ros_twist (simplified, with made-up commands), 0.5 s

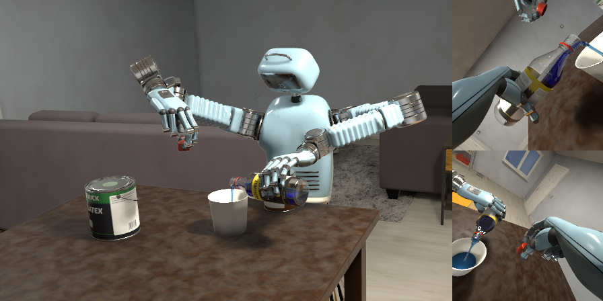R 662 -242 1178, 0 0 -100, 70 72 0, 25, tips 17 71 127, 26 112 127, 6 113 127, -9 65 58, -22 62 51. L 671 11 1031, 51 -1 -86, -76 47 -45, 68, tips 16 -43 129, 24 -125 127, 6 -129 128, -12 -131 123, -27 -133 106. Camera 2078 236 1531, -94 -24 -25, -23 97 -7

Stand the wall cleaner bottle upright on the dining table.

right_twist: {linear: {x: 0.000, y: 0.000, z: 0.000}, angular: {x: 0.00, y: 0.00, z: 0.00}}
right_gripper: {position: 0.010}
right_thumb: {thumb_x: 0.000, thumb_y: 0.000, thumb_z: 0.000}
right_index: {index_x: 0.000, index_y: 0.000, index_z: 0.000}
right_middle: {middle_x: 0.000, middle_y: 0.000, middle_z: 0.000}
right_ring: {ring_x: 0.000, ring_y: 0.000, ring_z: 0.000}
right_little: {little_x: 0.000, little_y: 0.000, little_z: 0.000}
left_twist: {linear: {x: -0.004, y: -0.006, z: -0.029}, angular: {x: -0.34, y: 0.19, z: 0.02}}
left_gripper: {position: 0.053}
left_thumb: {thumb_x: 0.000, thumb_y: 0.000, thumb_z: 0.000}
left_index: {index_x: 0.000, index_y: 0.000, index_z: 0.000}
left_middle: {middle_x: 0.000, middle_y: 0.000, middle_z: 0.000}
left_ring: {ring_x: 0.000, ring_y: 0.000, ring_z: 0.000}
left_little: {little_x: 0.000, little_y: 0.000, little_z: 0.000}
